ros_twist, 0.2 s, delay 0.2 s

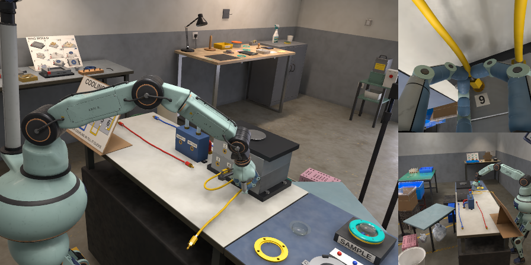R 550 -448 899, 34 1 -94, 74 62 27, 3, tips 0 -3 133, 13 10 133, -9 3 131. Base. Camera -356 -1106 1612, 63 66 -40, 74 -67 7

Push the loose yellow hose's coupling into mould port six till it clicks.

twist: {linear: {x: -0.038, y: 0.002, z: 0.001}, angular: {x: 0.00, y: 0.00, z: 0.00}}
gripper: {position: 0.016}
thumb: {thumb_x: 0.000, thumb_y: 0.000, thumb_z: 0.000}
index: {index_x: 0.000, index_y: 0.000, index_z: 0.000}
middle: {middle_x: 0.000, middle_y: 0.000, middle_z: 0.000}
cmd_vel: {linear: {x: 0.001, y: 0.000}, angular: {z: 0.00}}
